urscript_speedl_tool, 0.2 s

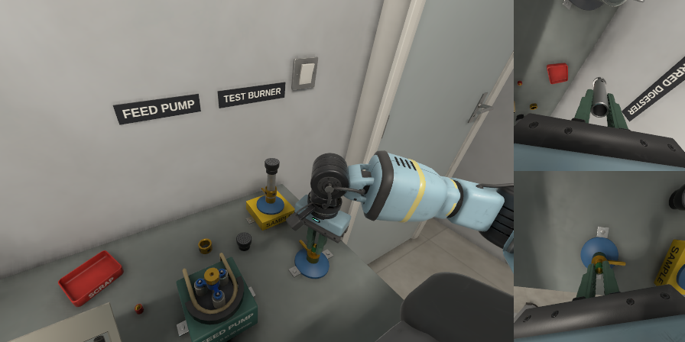R 142 468 373, 0 100 0, -75 1 66, 14. L -508 212 159, -24 72 65, -67 -61 42, 24. Base. Camera 537, 0 55 83, 100 0 0

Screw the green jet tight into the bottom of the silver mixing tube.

speedl(in_tool([0.000, 0.000, 0.000, -0.03, -0.02, 2.23]), a=5) # right
rq_move(255) # right
speedl(in_tool([0.000, 0.000, 0.000, 0.00, 0.00, 0.00]), a=5) # left
rq_move(255) # left
set_base([0.000, 0.000, 0.00])
